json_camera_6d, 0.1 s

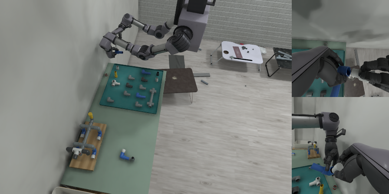R -258 -474 1703, -5 97 24, -76 12 -64, 20, tips 15 28 124, 22 63 126, 5 63 125, -12 43 56, -28 40 50. L -265 -401 1714, 63 -16 76, 61 -51 -61, 27, tips 15 -23 124, 22 -65 125, 5 -66 125, -12 -42 56, -28 -40 52. Base. Camera 1428, 3 -57 -82
{"right": {"position": [-0.258, -0.474, 1.703], "rotation": [0.652, 0.219, -0.726, -0.757, 0.121, -0.643], "gripper": 0.020, "thumb": [0.015, 0.028, 0.124], "index": [0.022, 0.063, 0.126], "middle": [0.005, 0.063, 0.125], "ring": [-0.012, 0.043, 0.056], "little": [-0.028, 0.040, 0.050]}, "left": {"position": [-0.265, -0.401, 1.714], "rotation": [-0.484, -0.846, 0.224, 0.607, -0.509, -0.610], "gripper": 0.027, "thumb": [0.015, -0.023, 0.124], "index": [0.022, -0.065, 0.125], "middle": [0.005, -0.066, 0.125], "ring": [-0.012, -0.042, 0.056], "little": [-0.028, -0.040, 0.052]}, "base": [0.000, 0.000, 0.000]}

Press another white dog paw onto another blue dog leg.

{"right": {"position": [-0.257, -0.475, 1.703], "rotation": [0.652, 0.219, -0.726, -0.757, 0.120, -0.643], "gripper": 0.005, "thumb": [0.017, 0.047, 0.119], "index": [0.021, 0.051, 0.122], "middle": [0.005, 0.052, 0.121], "ring": [-0.012, 0.042, 0.056], "little": [-0.027, 0.040, 0.051]}, "left": {"position": [-0.264, -0.401, 1.714], "rotation": [-0.485, -0.846, 0.224, 0.607, -0.510, -0.610], "gripper": 0.013, "thumb": [0.017, -0.043, 0.119], "index": [0.021, -0.055, 0.122], "middle": [0.005, -0.057, 0.122], "ring": [-0.012, -0.042, 0.057], "little": [-0.027, -0.039, 0.052]}, "base": [0.000, 0.000, 0.000]}
